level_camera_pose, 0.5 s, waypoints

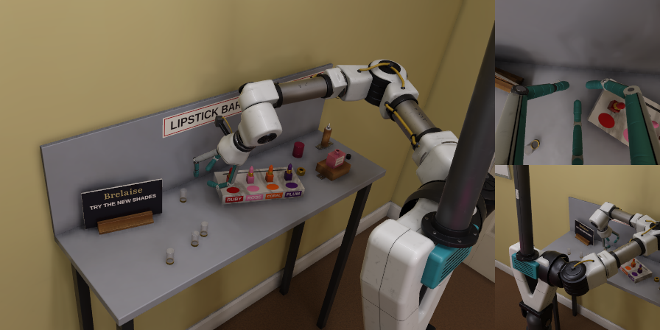R -29 773 1064, -43 82 39, 89 29 36, 36, tips 0 -24 199, 21 12 199, -21 12 199. Base. Camera 858, 6 56 82, 99 -11 0
R493693516457582539589529536036t500500500i500500500m500500500 B500500500

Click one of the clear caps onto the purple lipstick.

R481697511450580533581530550035
